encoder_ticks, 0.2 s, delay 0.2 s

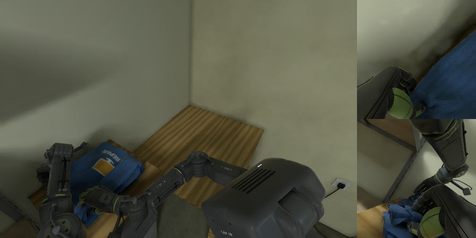R joints 75 -6 -88 89 -5 -60 88, 510 266 1098, 55 46 -69, 62 33 71, 21, tips 15 29 124, 21 63 125, 4 66 126, -12 65 122, -28 65 110. L joints 98 20 -96 37 62 -73 35, 715 327 1096, -10 27 -96, -94 -35 1, 23, tips 15 -28 124, 21 -66 125, 4 -66 125, -12 -64 122, -28 -66 110. Torso joints 470. Base. Camera 36 191 1745, 62 -50 -60, -64 -76 -2
2904,1982,1046,3059,1993,1371,3052,21,15,29,124,21,63,125,4,66,126,-12,65,122,-28,65,110,3161,2280,957,2465,2757,1217,2444,23,15,-28,124,21,-66,125,4,-66,125,-12,-64,122,-28,-66,110,470,0,0,2048

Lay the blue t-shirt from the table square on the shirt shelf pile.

2899,1987,1047,3086,1990,1349,3048,23,15,28,124,21,65,126,4,66,125,-13,65,122,-27,68,109,3158,2279,953,2465,2737,1244,2463,22,15,-33,123,21,-69,125,4,-67,125,-12,-64,121,-28,-66,110,471,0,0,2048
